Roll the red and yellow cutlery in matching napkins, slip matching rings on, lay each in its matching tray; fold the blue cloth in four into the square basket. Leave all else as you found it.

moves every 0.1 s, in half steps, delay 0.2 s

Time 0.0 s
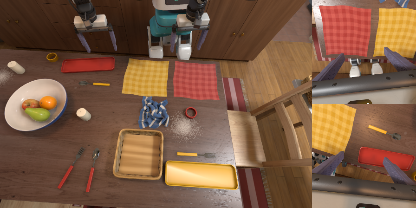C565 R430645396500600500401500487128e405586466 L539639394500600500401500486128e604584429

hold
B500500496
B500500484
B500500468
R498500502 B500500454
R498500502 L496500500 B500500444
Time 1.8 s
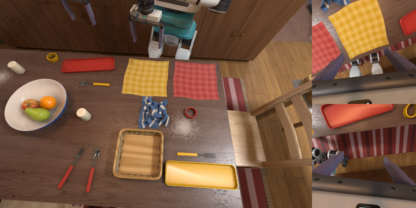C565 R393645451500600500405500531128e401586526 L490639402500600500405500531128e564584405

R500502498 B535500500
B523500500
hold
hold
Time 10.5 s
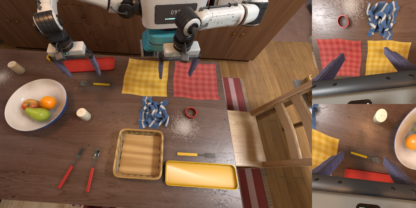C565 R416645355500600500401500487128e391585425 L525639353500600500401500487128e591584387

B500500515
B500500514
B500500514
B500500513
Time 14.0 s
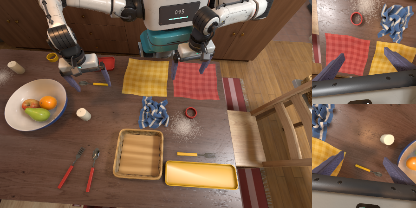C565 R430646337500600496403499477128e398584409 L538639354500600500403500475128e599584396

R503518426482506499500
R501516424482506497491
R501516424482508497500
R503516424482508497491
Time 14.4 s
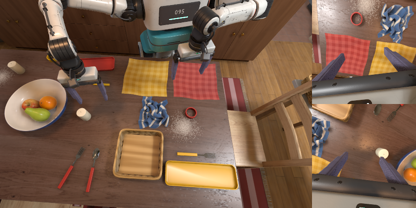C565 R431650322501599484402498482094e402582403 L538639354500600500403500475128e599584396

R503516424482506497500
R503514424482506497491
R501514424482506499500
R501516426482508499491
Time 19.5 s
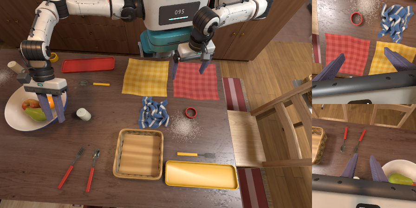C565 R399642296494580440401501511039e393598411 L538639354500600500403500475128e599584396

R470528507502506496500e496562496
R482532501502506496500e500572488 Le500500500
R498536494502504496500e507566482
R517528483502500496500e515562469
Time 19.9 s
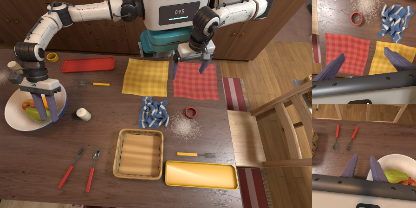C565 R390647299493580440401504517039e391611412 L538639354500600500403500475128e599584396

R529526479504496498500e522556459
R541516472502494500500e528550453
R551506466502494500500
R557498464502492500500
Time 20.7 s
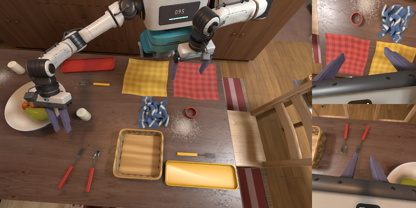C565 R405654288498582443401505511039e401632394 L538639354500600500403500475128e599584396

R545474478498492504500
R535478481498494502500
R525482487500496502500
R514488493500498502500
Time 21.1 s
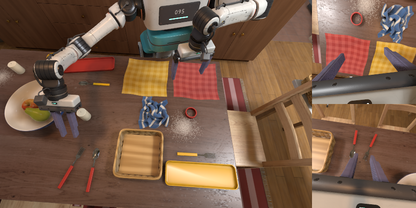C565 R417648282498581442400501505039e408632385 L538639354500600500403500475128e599584396

hold
hold
hold
R502504496
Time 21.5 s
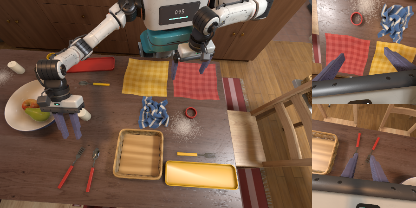C565 R420645280498581442400500503039e411631382 L538639354500600500403500475128e599584396

R504512488498500500500
R507524476
R507534468498500500500
R510542460
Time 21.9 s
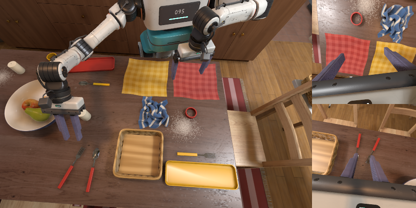C565 R421647278498581441400500503039e411631382 L538639354500600500403500475128e599584396

R512548454496500500500
R514548453
R514550453496500502500
R512548452
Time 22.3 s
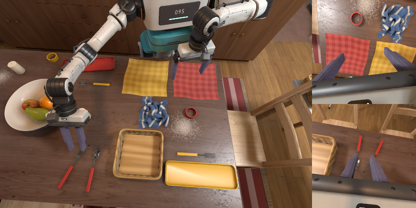C565 R423657269499580440400500503039e416634378 L538639354500600500403500475128e599584396

R512548452496500500500
R512546452496502500500
R512546454496502500500
R512542456496500500500
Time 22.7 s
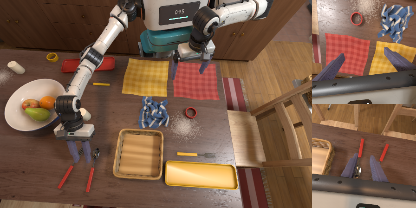C565 R426668258499578438400500503039e424636373 L538639354500600500403500475128e599584396

R510538462496500502500
R507526474
R505514486
R500506494
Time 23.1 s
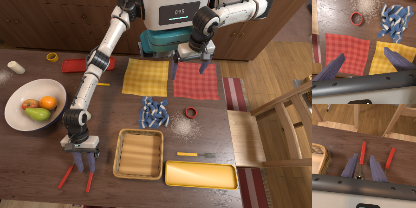C565 R429677249498577436400500503039e433635367 L538639354500600500403500475128e599584396

hold
hold
hold
R500504500
R500508500
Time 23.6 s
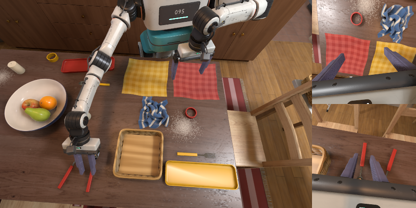C565 R429678248498577436400500503039e436634366 L538639354500600500403500475128e599584396

R502518500
R502524498
R500528498
R500526498
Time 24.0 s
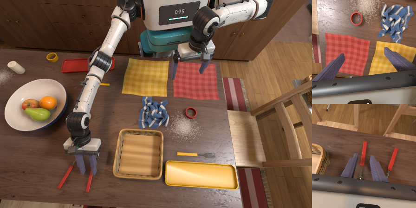C565 R429681248498577436400500503039e436635366 L538639354500600500403500475128e599584396

R502518498
R502512500
R500506500
hold
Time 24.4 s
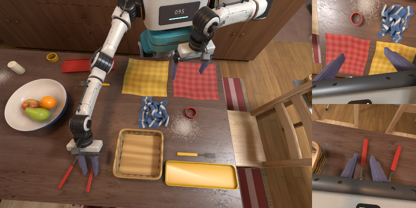C565 R429686248498577436400500503039e438636366 L538639354500600500403500475128e599584396

hold
hold
R500500500500500500493
hold
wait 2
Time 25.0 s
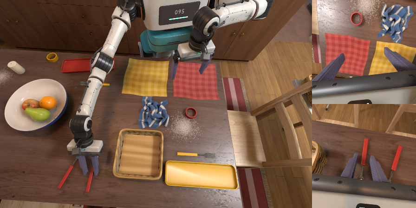C565 R429686248498577436400500503039e438636366 L538639354500600500403500475128e599584396

R500500500500500500493
hold
R500500500500500500493
hold
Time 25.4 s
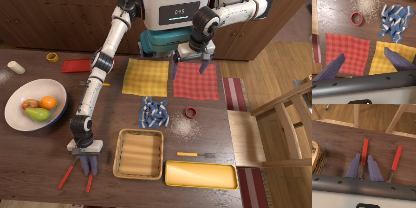C565 R429686248498577436400500503025e438636366 L538639354500600500403500475128e599584396

R500500500500500500493
hold
R500500500500500500494
hold
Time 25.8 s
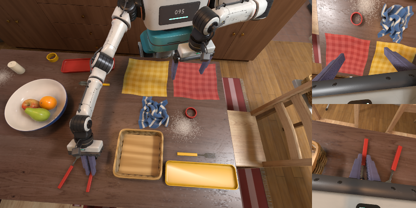C565 R429686248498577436400500503014e438636366 L538639354500600500403500475128e599584396

hold
R500500500500500500504
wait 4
R500492504
R502482508
R503464514
R505448520
R505438526
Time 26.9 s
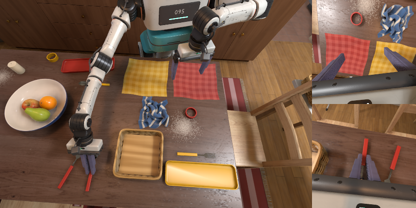C565 R430683249498577436400500503014e436637367 L538639354500600500403500475128e599584396

R505434530
R507434530
R511436530500498498500 L502500500500502500500
R521446533500494498500 L510500502500508500500
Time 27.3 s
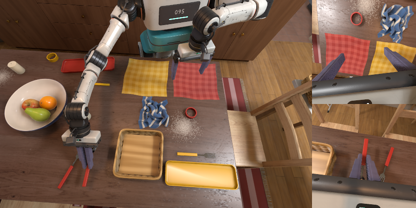C565 R431670255498577436400499503014e429638370 L538639354500600500403500475128e599584396

R531460535500492500500 L518502503500512500500
R546478540500488500500 L528504503500520500500
R554490542500482500500 L536504505500526500500
R560496544502480500500e479510519 L538504506500528500500
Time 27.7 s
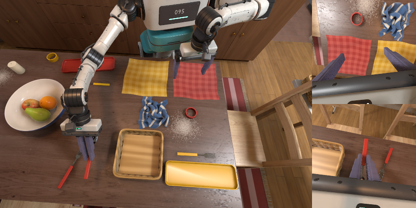C565 R436659263501576435400500499014e424637373 L541639355500600500402500482128e601584397

R562498547502480500500 L540504506500528500500
R566500545500480498500 L540504506500530500500
R564498545500480498500 L540502506500530500500
R564498547502480500500 L540504506500528500500
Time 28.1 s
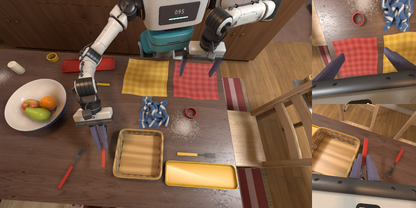C565 R450658273510576436401499484014e420640378 L550640356500600500400500504128e609587399

R564500547502480500500 L540504506500528498500
R564500547500480500500 L540504506500530498500
R562498547500480498500 L540504506500530500500e531504517
R562496547502480500500 L540504506500528500500
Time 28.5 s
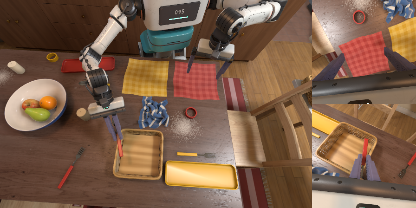C565 R464657283519577439405500469014e418643380 L559641357500600500404500527128e616589401

R562498547502480500500 L540502506500528500500
R564500547500480500500 L540504506500530500500
R564500549500480500500 L540504506500530500500
R564498547500480500500 L542504506500528498500
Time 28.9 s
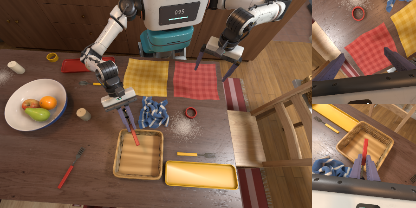C565 R478657294529577442411500455014e418645381 L568642358500600500412500548128e623591405

R562498547502480498500 L540504508500528498500
R562498549502480498500 L540504506500530500500
R564498549500480500500 L540504506500530500500
R564498547500480500500 L540504506502528500500
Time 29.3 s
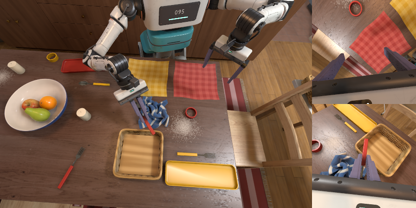C565 R492657304537577448418500442014e420647381 L577643360500600500426500567128e630593409

R562498547500480500500 L540504506502528500500
R562498549500480500500 L540504506500528500500e523502523
R562498549500480500500 L540504506498528500500
R560500548500480500500 L538502506500528498500
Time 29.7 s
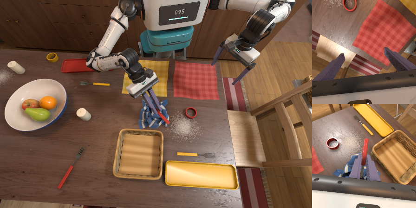C565 R507656315545577454428500430014e424648378 L586644361499600500443499582128e635596413

R562504549500480500500 L534504505500526498500e515498519
R562508549500482498500 L530504503500522500500e515494521
R560512548502480498500 L524502503500518500500e511494516
R558516546502480500500 L520502503500516500500e510500512
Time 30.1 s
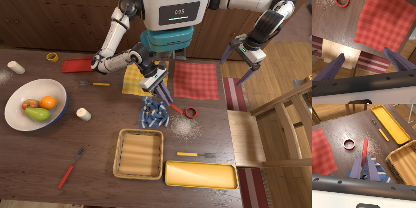C565 R521657326551577461439499420014e430650376 L594644362500600500461500592128e639597418

R558518546500480500500 L516502503500514500500e508502510
R560518548500480500500 L518504503500514500500
R558520548500480500500 L516502503500514500500
R558520548500480500500 L516502503500514500500
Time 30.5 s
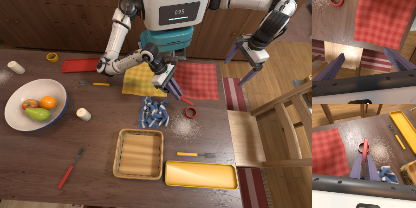C565 R534660337556577469452500412014e437653374 L598645363500600500473500596128e642596421

R558520550500480498500 L518504501500514498500
R558518548500482498500 L518504501500512498500
R558518548500482500500 L516502503500512500500
R558518548500480500500 L516502503500514500500
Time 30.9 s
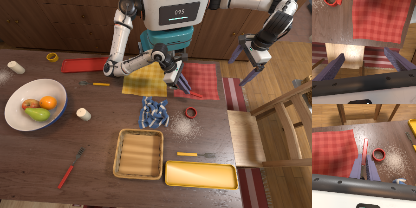C565 R547665348561576478466500406014e445656373 L602646363500600500484500599128e643597422

R558520548500480500500 L518504503500514500500
R556520548500480500500 L516502501500514500500
R556518548500480500500 L516502501500514500500
R552518544500482500500 L514502503500512500500
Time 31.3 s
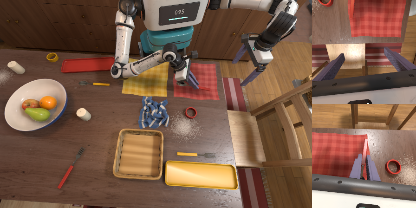C565 R560669359563577488481500402014e454659372 L606646364500600500494500600128e645598424

R547516538500486498500 L514502503500510500500
R531510527500490498500 L510502500500508500500
R517506517500494500500 L506502500
R508502506 L502500500500502500500
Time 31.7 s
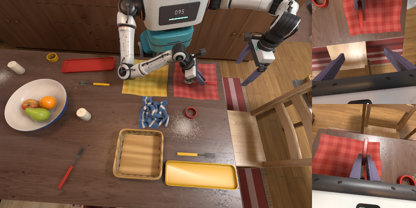C565 R571673368564576496493500400014e463660373 L609647364500600500503500600128e646599426

R504500502502498500500
hold
R500500500500500500500
hold
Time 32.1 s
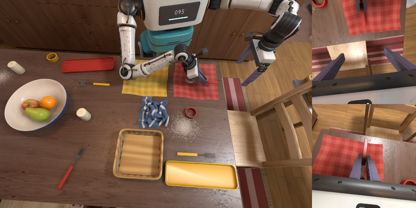C565 R573673369564577498496500400014e465661373 L609647364500600500505500600128e646600426

hold
R498504500
R498508500
R500516500
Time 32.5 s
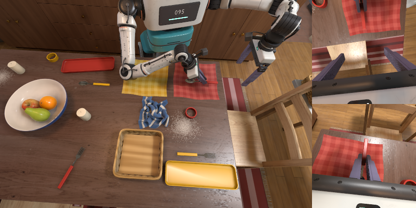C565 R573673369564577497495500400014e465661373 L609647364500600500505500600128e646600426

R500526498
R498532498
R498534498
R498532498
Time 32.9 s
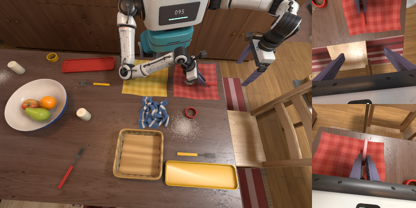C565 R573678369564577497496500400014e464662374 L609647364500600500505500600128e646600426

R498528496
R498520498
R498510500
R500504500
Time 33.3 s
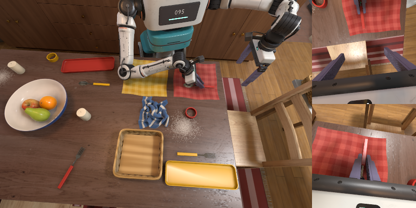C565 R572685369564577497495500400014e462665377 L609647364500600500505500600128e646600426

hold
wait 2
R500500500500500500520
hold
hold
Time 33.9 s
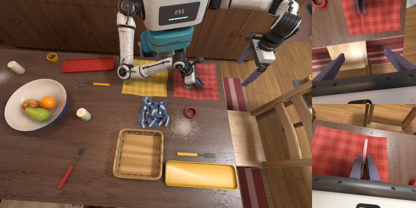C565 R572686369564577497495500400014e461666377 L609647364500600500505500600128e646600426

hold
hold
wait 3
R498490500
R496478502
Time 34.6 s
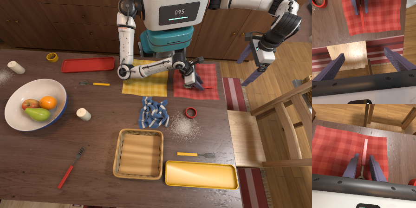C565 R572686369564577497495500400034e461666377 L609647364500600500505500600128e646600426

R490458500
R484444495500502500500
R473442487500506500500
R461448476500512500500
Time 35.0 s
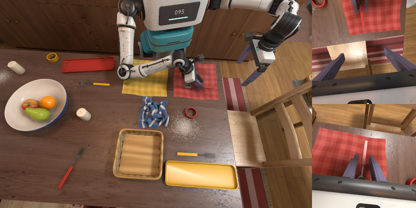C565 R571680369564577497495500400034e461664375 L609647364500600500505500600128e646600426

R447460466500516500500
R438470455500520500500
R434478451500522500500
R432480449500524500500
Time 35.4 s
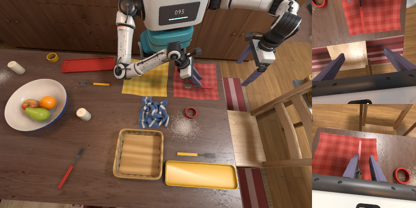C565 R563669364564576491487500401034e457659372 L609647364500600500505500600128e646600426

R430480449500524500500
R430480449500524502500
R430480449500524502500
R430478449500524500500
